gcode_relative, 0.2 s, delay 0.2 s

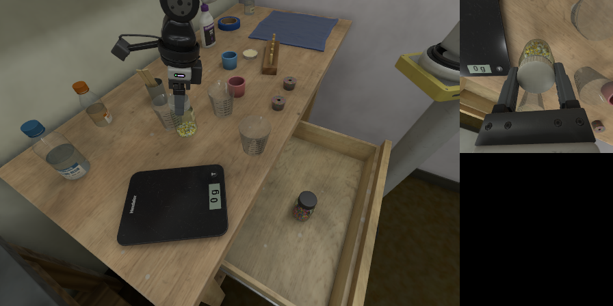R 751 16 313, 23 0 -97, 2 -100 0, 43. Camera 685 395 599, -5 -61 -79, -99 15 -5

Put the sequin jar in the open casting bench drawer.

G91 G1 X-39.9 Y8.6 Z11.1 A-0.1 B-0.2 C1.3 S32.9
